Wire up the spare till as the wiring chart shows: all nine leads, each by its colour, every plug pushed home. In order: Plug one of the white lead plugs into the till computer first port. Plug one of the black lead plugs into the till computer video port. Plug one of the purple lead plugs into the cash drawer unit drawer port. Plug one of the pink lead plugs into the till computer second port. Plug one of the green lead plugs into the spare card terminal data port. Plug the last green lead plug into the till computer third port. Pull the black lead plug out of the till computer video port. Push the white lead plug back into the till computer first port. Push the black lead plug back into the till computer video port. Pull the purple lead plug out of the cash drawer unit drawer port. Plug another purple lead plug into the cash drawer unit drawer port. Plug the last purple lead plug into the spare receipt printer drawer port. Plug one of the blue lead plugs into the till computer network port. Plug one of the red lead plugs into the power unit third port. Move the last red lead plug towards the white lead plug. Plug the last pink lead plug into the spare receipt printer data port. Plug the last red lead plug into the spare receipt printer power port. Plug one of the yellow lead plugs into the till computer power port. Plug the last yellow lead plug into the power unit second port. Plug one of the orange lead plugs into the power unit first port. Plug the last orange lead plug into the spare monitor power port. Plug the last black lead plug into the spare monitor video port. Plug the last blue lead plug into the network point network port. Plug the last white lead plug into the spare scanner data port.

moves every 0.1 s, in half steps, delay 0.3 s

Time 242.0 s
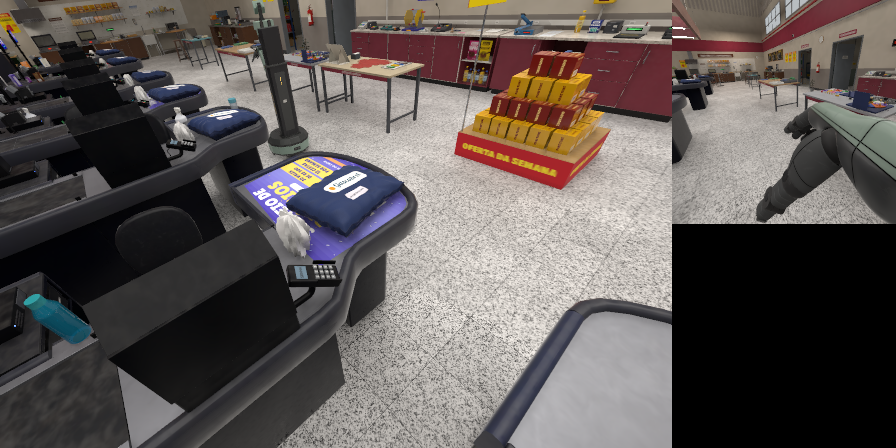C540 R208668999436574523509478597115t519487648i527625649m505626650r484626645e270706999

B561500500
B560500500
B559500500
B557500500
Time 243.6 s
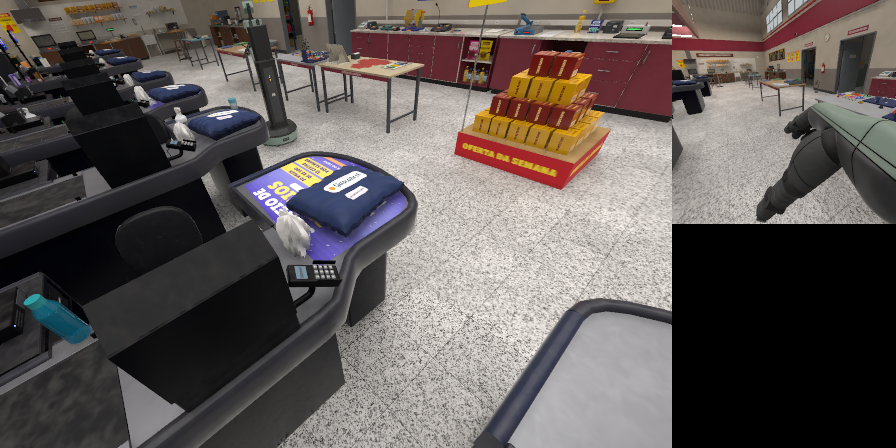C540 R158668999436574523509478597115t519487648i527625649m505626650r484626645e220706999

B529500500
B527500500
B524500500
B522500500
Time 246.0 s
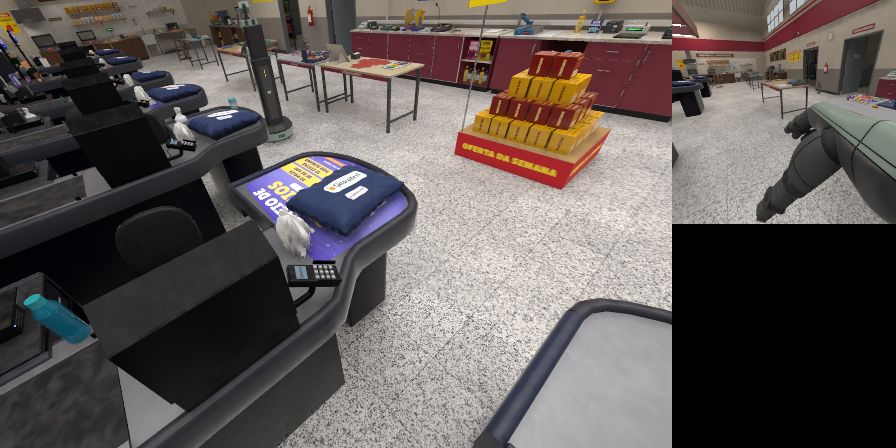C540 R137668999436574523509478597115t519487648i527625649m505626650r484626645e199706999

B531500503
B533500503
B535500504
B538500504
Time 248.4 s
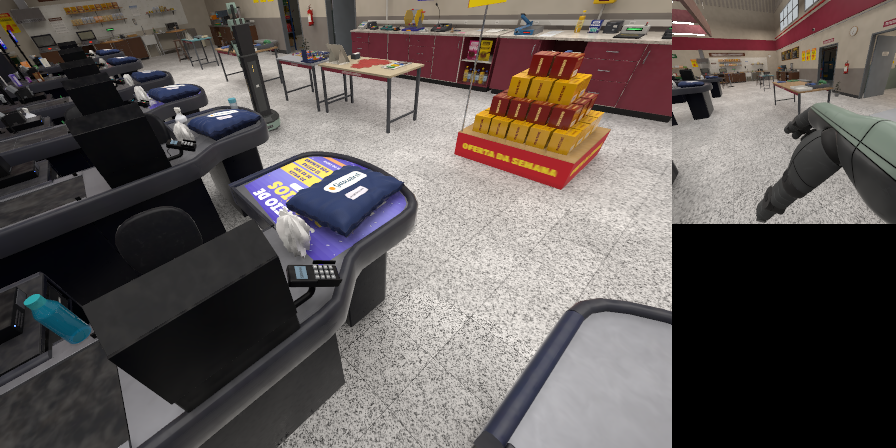C540 R058668999435574517501478597115t519487648i527625649m505626650r484626645e127706999

B567500507
B567500507
B567500506
B567501507
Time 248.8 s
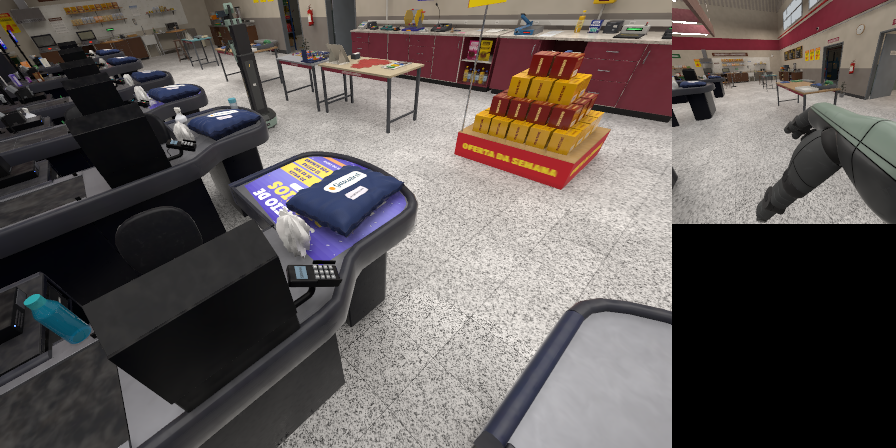C540 R038668999434574516499478597115t519487648i527625649m505626650r484626645e109706999

B567501507
B566500505
B565500504
B565500507
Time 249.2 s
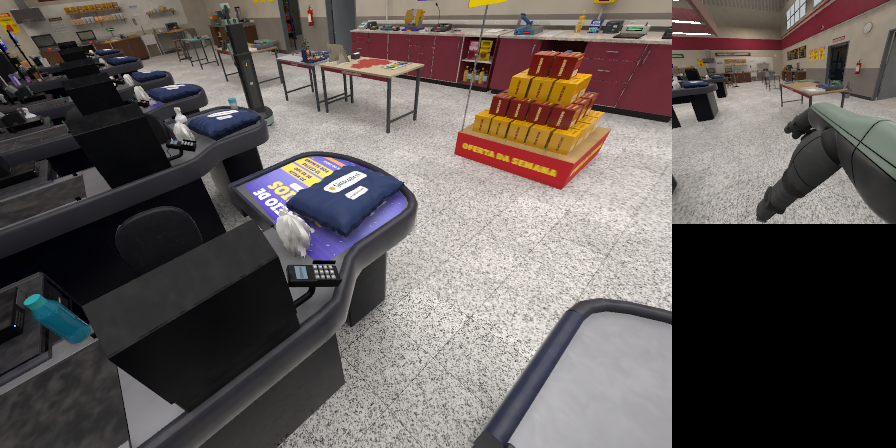C540 R017668999434574514496478597115t519487648i527625649m505626650r484626645e090706999

B565501507
B564501507
B562500504
B561500504
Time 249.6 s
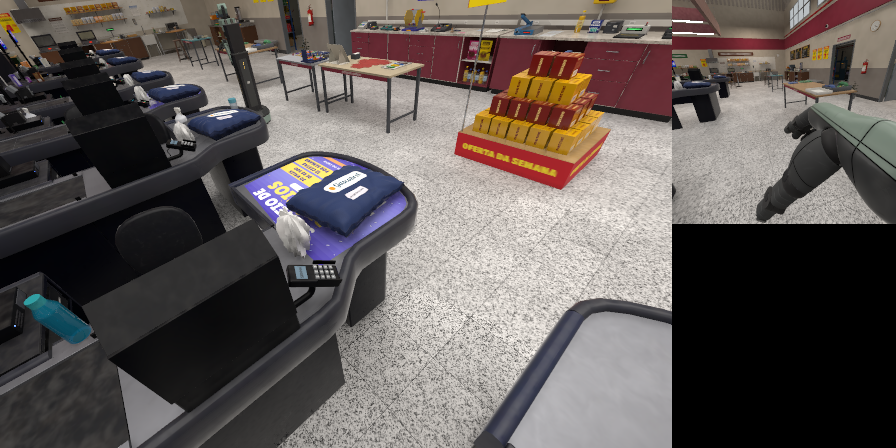C540 R000668999434574513495478597115t519487648i527625649m505626650r484626645e071706999

B560500506
B559501506
B558501506
B556500504
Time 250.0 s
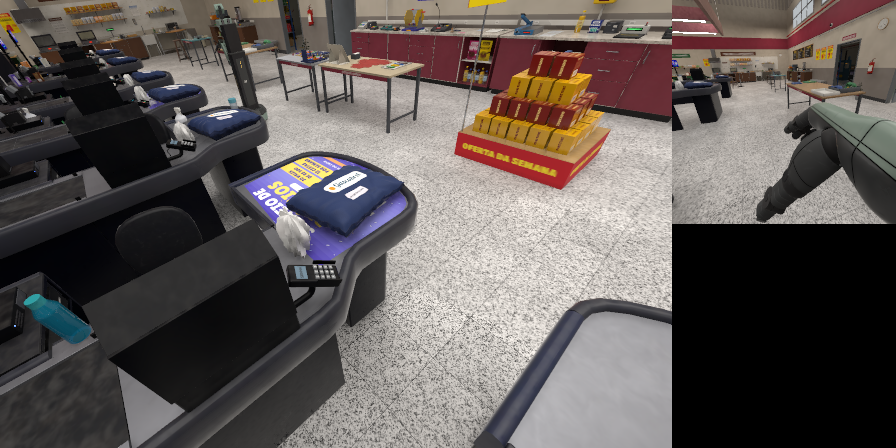C540 R000668999433574512493478597115t519487648i527625649m505626650r484626645e053706999

B554500503
B552500505
B550500506
B548500505
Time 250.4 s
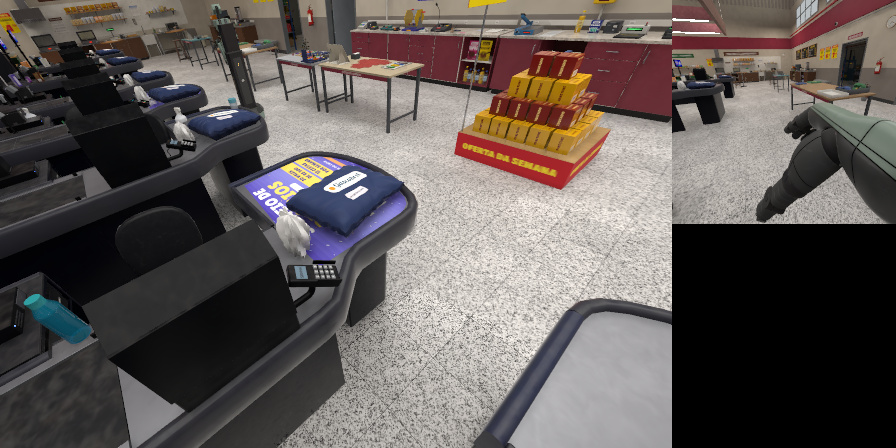C540 R000668999433574511492478597115t519487648i527625649m505626650r484626645e035706999

B546500505
B545500505
B543500504
B540500504
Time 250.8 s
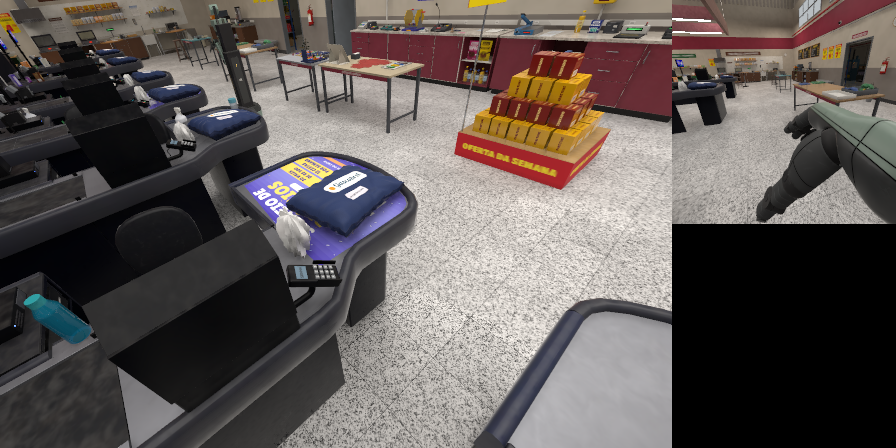C540 R000668999433574510490478597115t519487648i527625649m505626650r484626645e020706999

B537500504
B535500504
B532500503
B530500503
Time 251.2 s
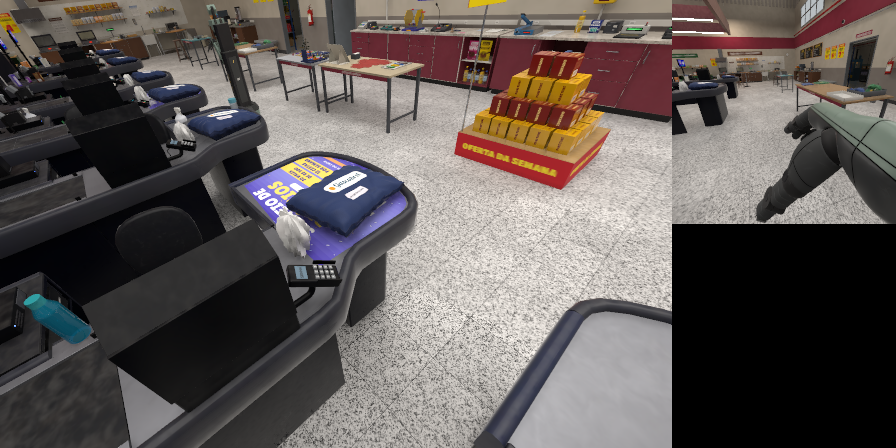C540 R000668999433574509489478597115t519487648i527625649m505626650r484626645e007706999

B527500503
B525500502
B522500502
B519500502
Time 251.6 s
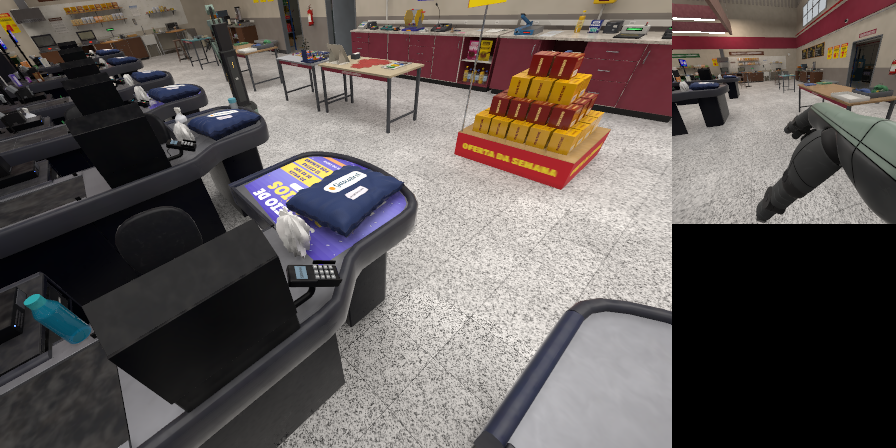C540 R000668999433574509488478597115t519487648i527625649m505626650r484626645e000706999

B516500502
B513500501
B511500501
B508500500
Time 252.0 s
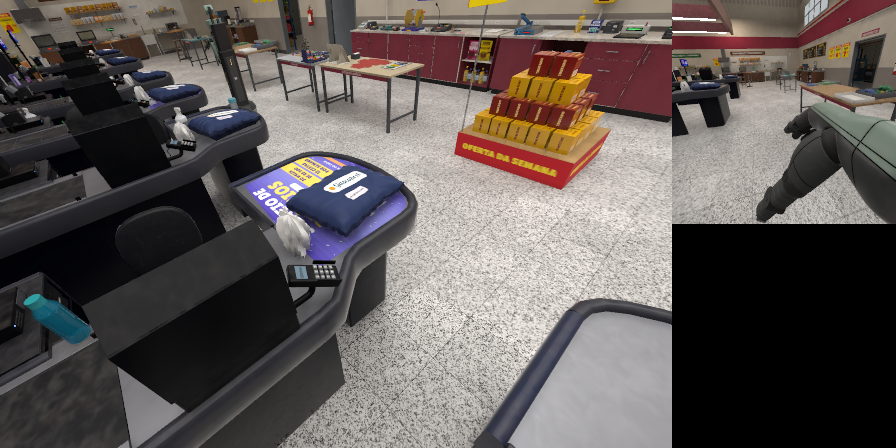C540 R000668999433574508487478597115t519487648i527625649m505626650r484626645e000706999

B505500500
hold
B501500500
B504500499
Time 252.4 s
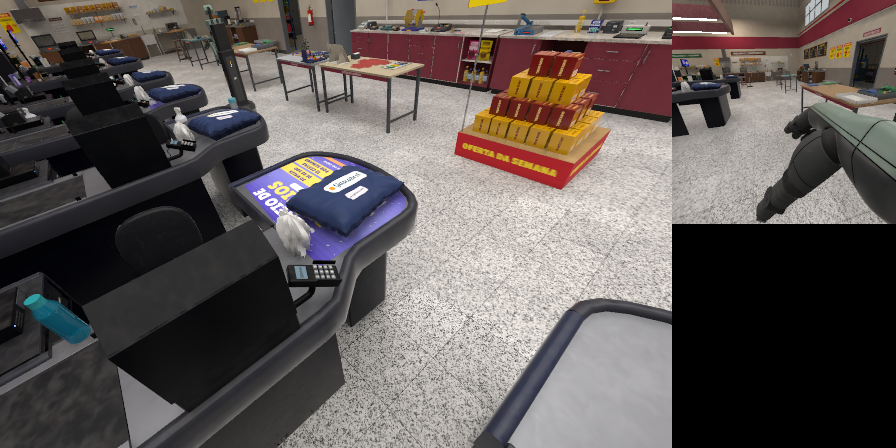C540 R000668999433574508487478597115t519487648i527625649m505626650r484626645e000706999

B507500499
B510500500
B513500500
B516500499
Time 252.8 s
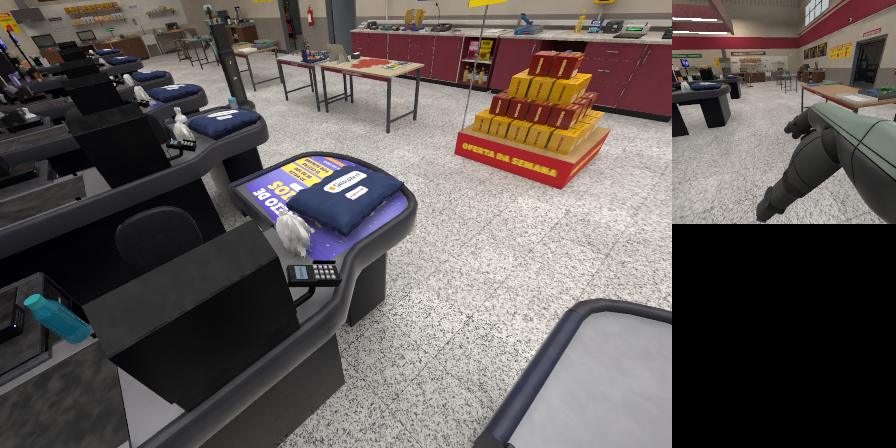C540 R000668999433574508487477597115t519487648i527625649m505626650r484626645e000706999

B519500499
B522500499
B525500500
B528500499
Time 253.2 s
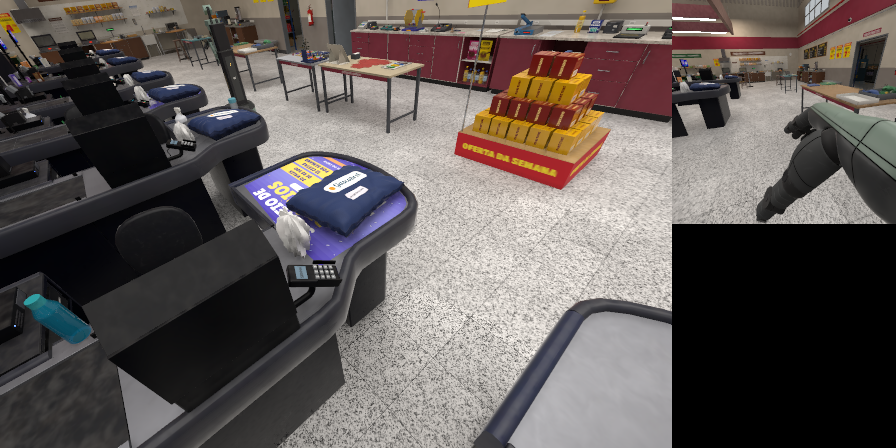C540 R000668999433574508487478597115t519487648i527625649m505626650r484626645e000706999

B530500499
B533500499
B535500499
B538500499
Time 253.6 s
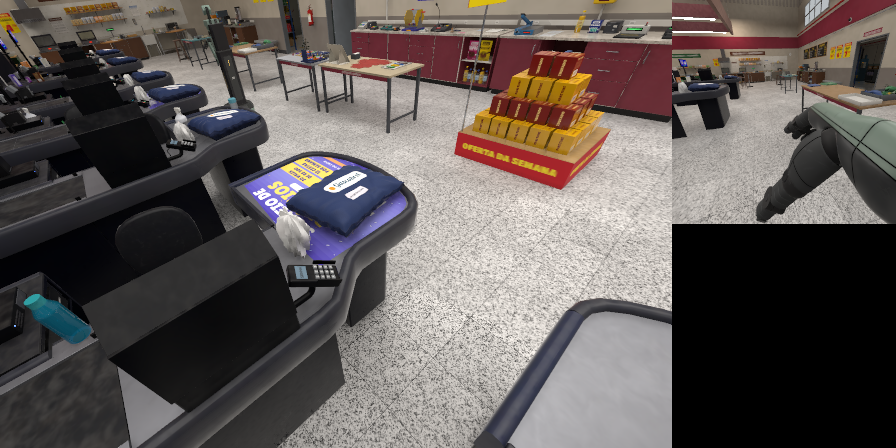C540 R000668999433574508487478597115t519487648i527625649m505626650r484626645e000706999

B541500499
B543500498
B545500498
B548500498
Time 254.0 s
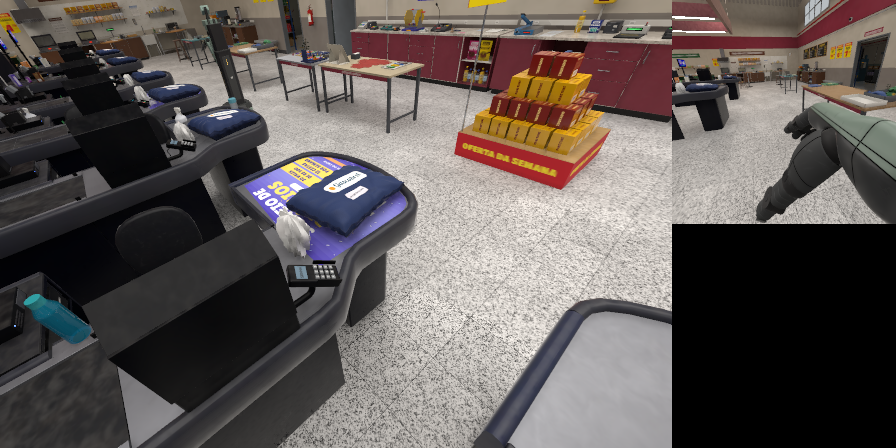C540 R000668999433574509488478597115t519487648i527625649m505626650r484626645e000706999

B550500498
B551500498
B553500498
B555500498
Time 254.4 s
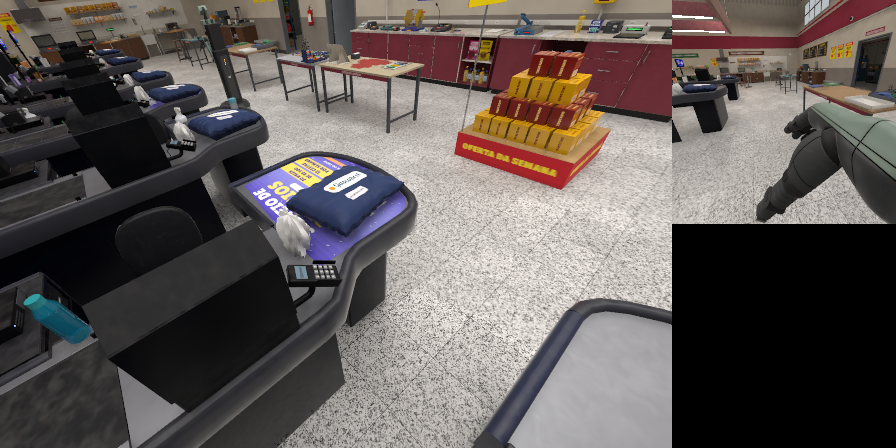C540 R000668999433574509488478597115t519487648i527625649m505626650r484626645e000706999

B557500498
B559500498
B560500498
B561500497
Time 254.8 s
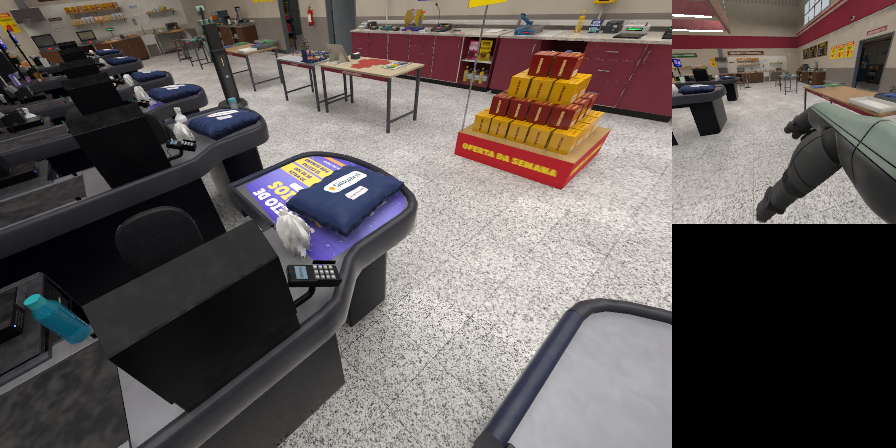C540 R000668999433574509489478597115t519487648i527625649m505626650r484626645e000706999

B562500497
B564500498
B565500498
B565500497
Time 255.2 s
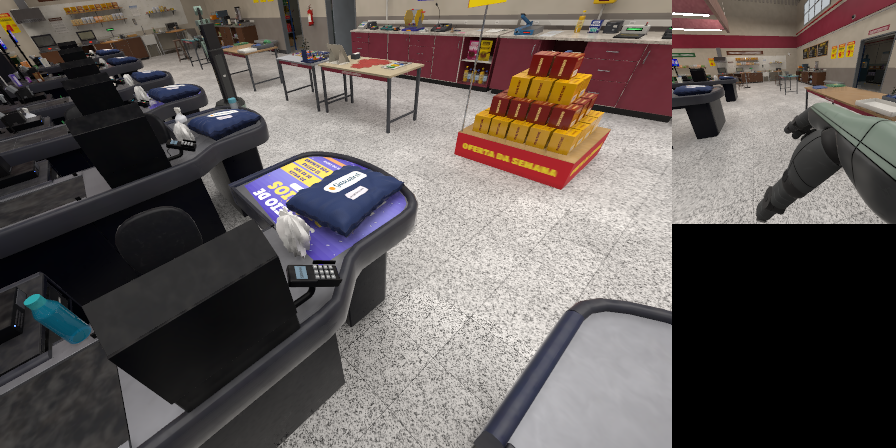C540 R000668999433574510489478597115t519487648i527625649m505626650r484626645e000706999

B565500497
B566500498
B567500498
B567500497
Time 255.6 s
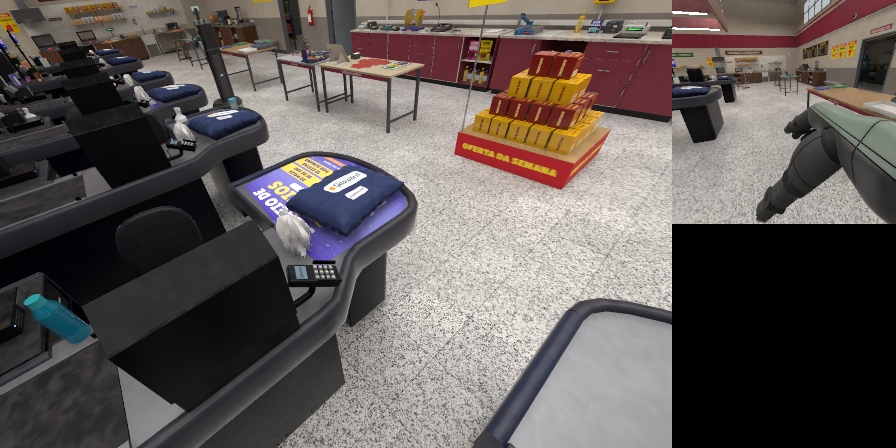C540 R000668999433574510490478597115t519487648i527625649m505626650r484626645e000706999

B567500497
B567500497
B567500497
B567500498
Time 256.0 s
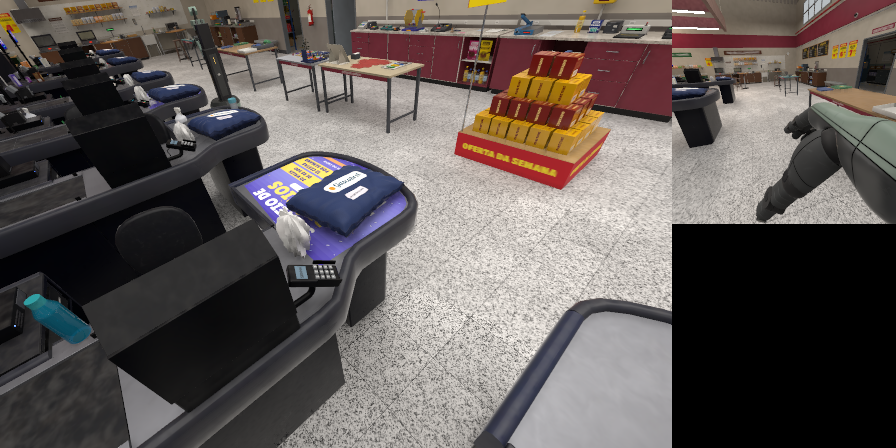C540 R000668999433574511491478597115t519487648i527625649m505626650r484626645e000706999

B566500498
B565500497
B565500497
B564500498
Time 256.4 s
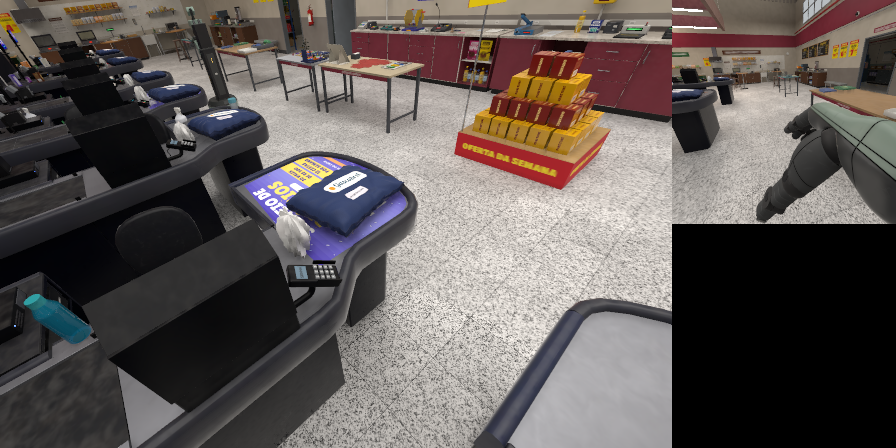C540 R000668999433574511491478597115t519487648i527625649m505626650r484626645e000706999

B563500498
B562500498
B561500497
B559500497
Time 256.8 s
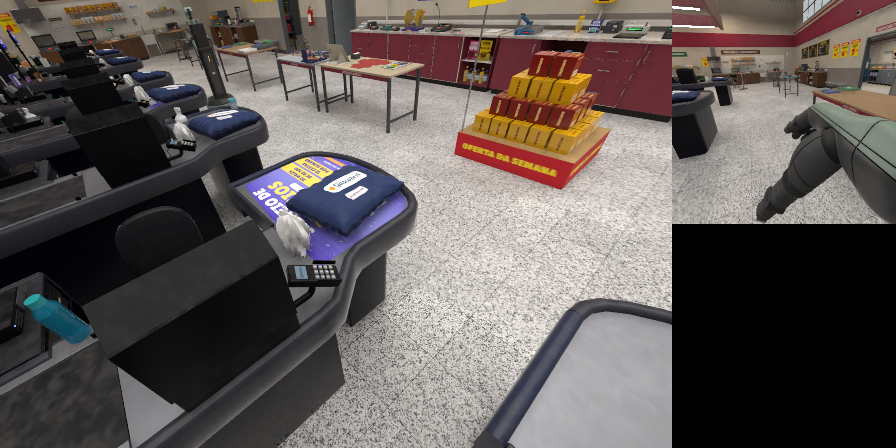C540 R000668999433574511492478597115t519487648i527625649m505626650r484626645e000706999

B558500498
B557500498
B555500498
B552500498
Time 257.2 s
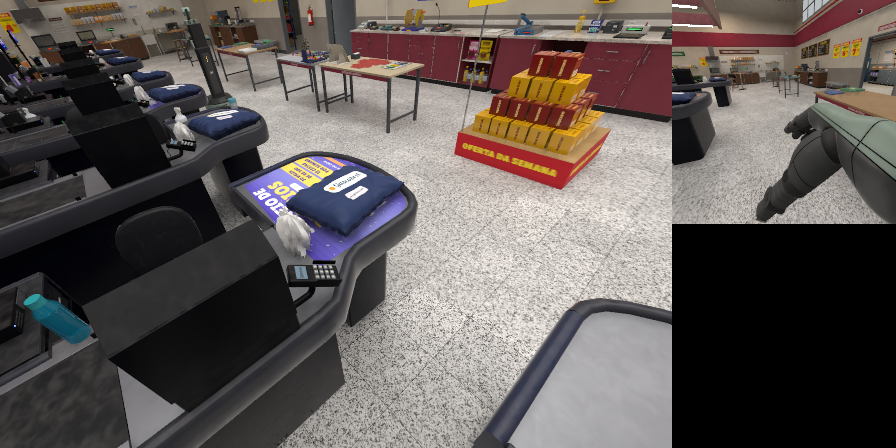C540 R000668999433574512493478597115t519487648i527625649m505626650r484626645e000706999

B550500498
B549500498
B547500498
B544500498
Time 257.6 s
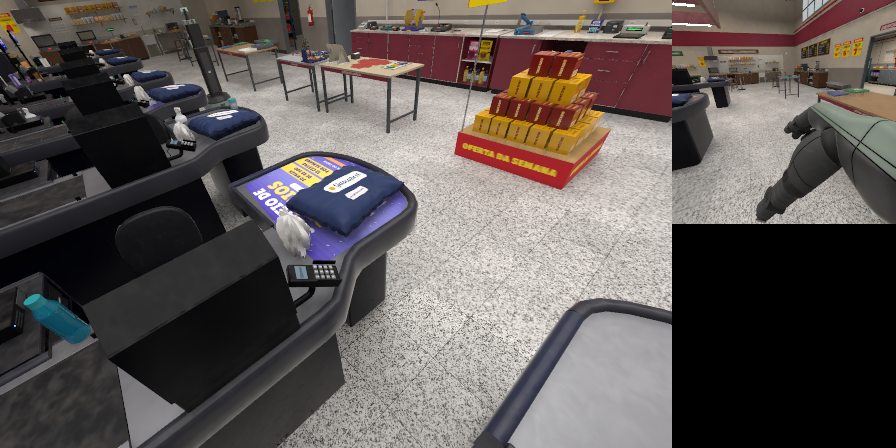C540 R000668999434574512493478597115t519487648i527625649m505626650r484626645e000706999

B542500499
B540500499
B537500499
B535500498
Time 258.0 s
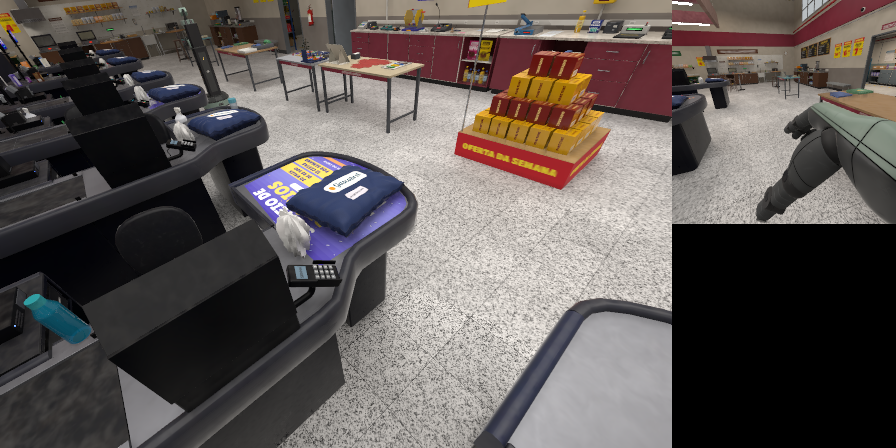C540 R000668999434574513494478597115t519487648i527625649m505626650r484626645e000706999

B532500499
B529500499
B526500499
B524500499
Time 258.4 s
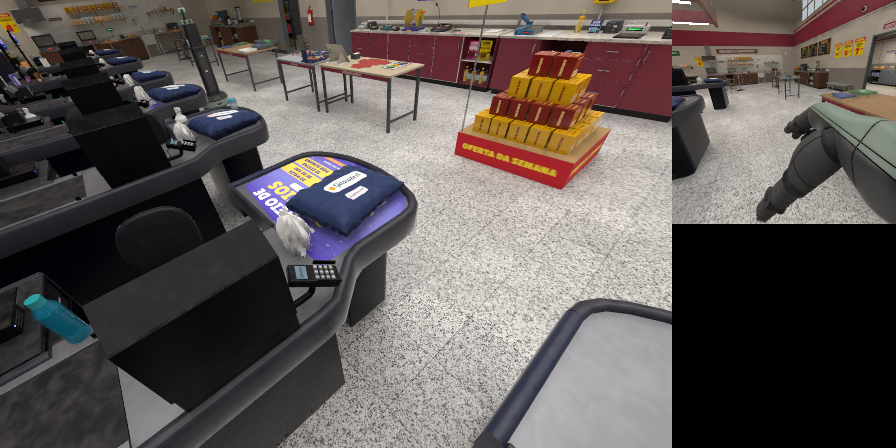C540 R000668999434574513494478597115t519487648i527625649m505626650r484626645e000706999

B521500499
B518500499
B515500500
B512500500
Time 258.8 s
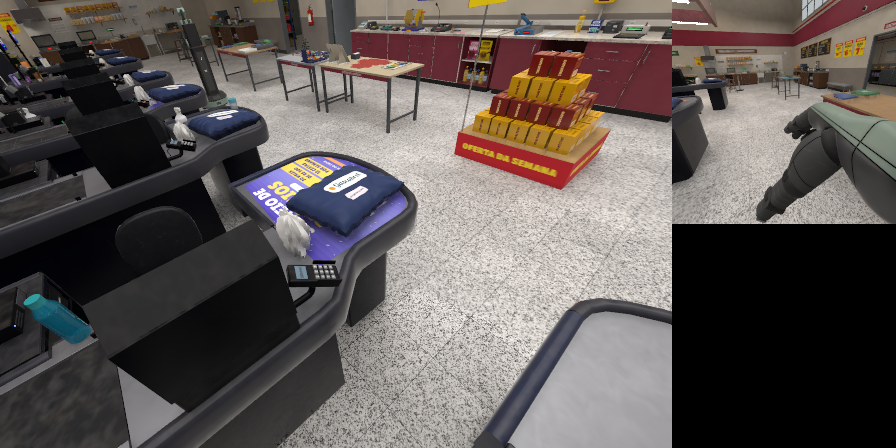C540 R000668999434574513494478597115t519487648i527625649m505626650r484626645e000706999

B509500500
B506500501
hold
B501500501
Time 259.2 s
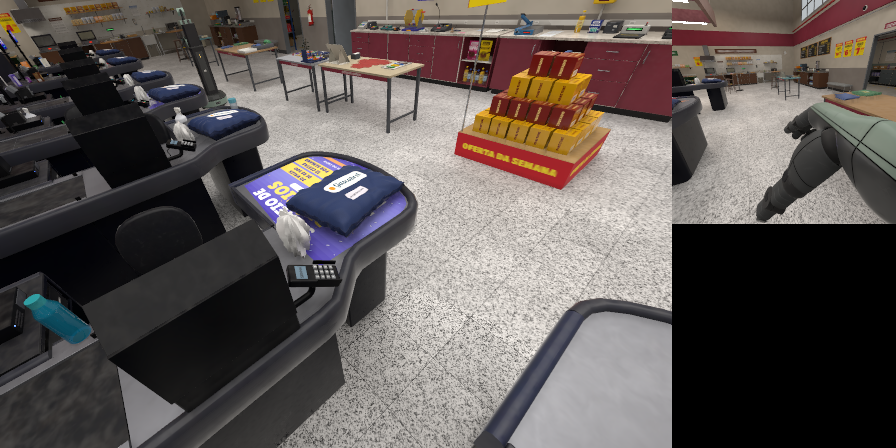C540 R000668999434574513495478597115t519487648i527625649m505626650r484626645e000706999

B503500503
B507500505
B510500507
B513500509
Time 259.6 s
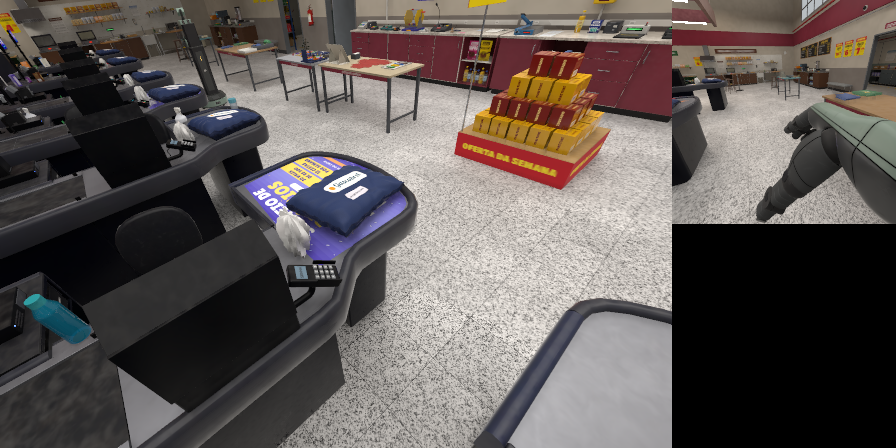C540 R000668999434574513495478597115t519487648i527625649m505626650r484626645e000706999

B517500512
B520500514
B523500516
B526500518
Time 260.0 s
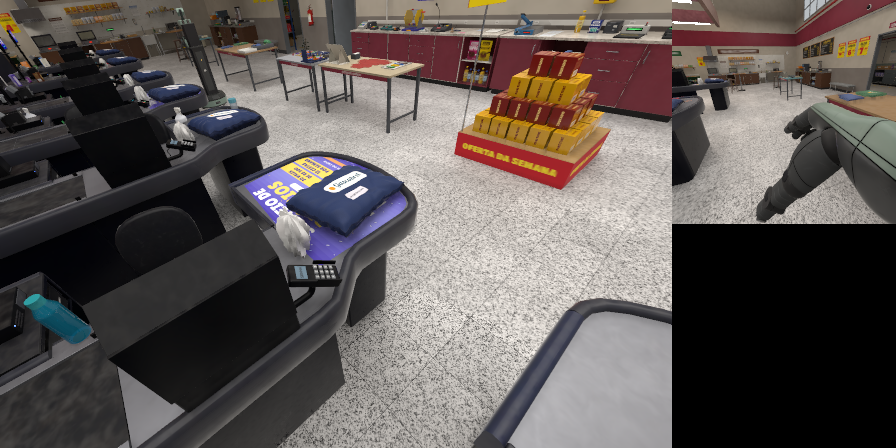C540 R000668999433574512493478597115t519487648i527625649m505626650r484626645e000706999

B529500520
B532500522
B535501525
R497500500 B538501527
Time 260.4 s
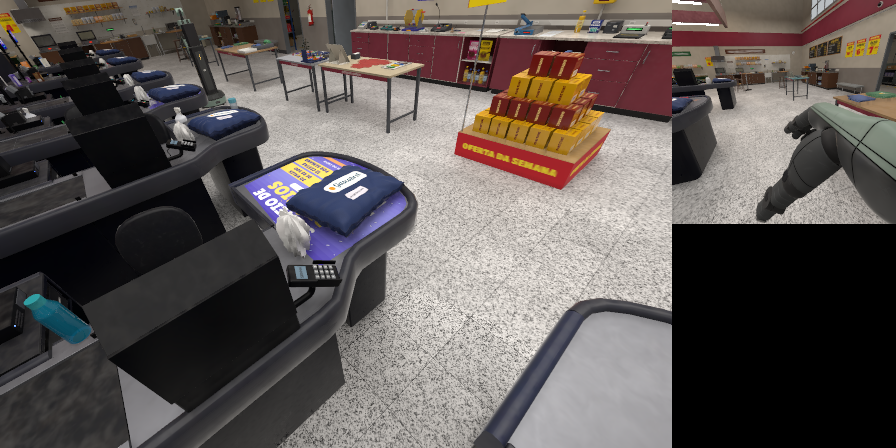C540 R000668999433574509488478597115t519487648i527625649m505626650r484626645e000706999

B540501527
B543501529
B545501531
B548501533
